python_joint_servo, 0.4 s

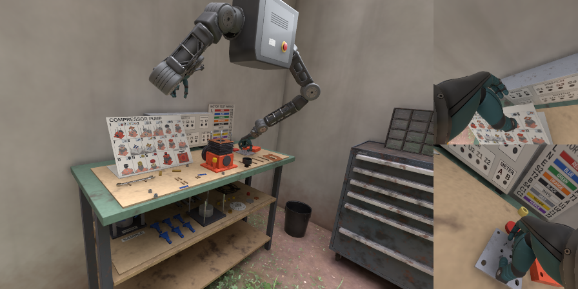R joints -36 31 -22 97 -33 -27 67, 230 -268 33, 0 1 -100, 100 -4 0, 28, tips 16 17 106, 16 76 108, 6 44 74, -10 40 66. L joints 13 40 -40 139 5 -105 69, 396 179 393, 0 0 -100, -94 -35 0, 58, tips 15 -10 125, 23 -83 125, 6 -83 126, -10 -40 66. Torso joints 700. Base. Camera -636 908 425, 68 -70 -24, -70 -71 6
right.servo_j([-0.629, 0.533, -0.392, 1.700, -0.567, -0.472, 1.173])
right.gripper.move(0.028)
right.move_thumb(0.016, 0.017, 0.106)
right.move_index(0.016, 0.076, 0.108)
right.move_middle(0.006, 0.044, 0.074)
right.move_ring(-0.010, 0.040, 0.066)
left.servo_j([0.231, 0.691, -0.702, 2.421, 0.088, -1.836, 1.211])
left.gripper.move(0.058)
left.move_thumb(0.015, -0.010, 0.125)
left.move_index(0.023, -0.083, 0.125)
left.move_middle(0.006, -0.083, 0.126)
left.move_ring(-0.010, -0.040, 0.066)
torso.move(0.700)
base.move(0.000, 0.000, 0.000)

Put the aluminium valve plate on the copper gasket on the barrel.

right.servo_j([-0.601, 0.489, -0.388, 1.625, -0.604, -0.431, 1.180])
right.move_middle(0.006, 0.044, 0.075)
right.move_ring(-0.010, 0.041, 0.066)
left.servo_j([0.230, 0.692, -0.701, 2.422, 0.089, -1.836, 1.210])
left.move_thumb(0.015, -0.009, 0.125)
left.move_index(0.024, -0.084, 0.125)
left.move_ring(-0.010, -0.041, 0.066)
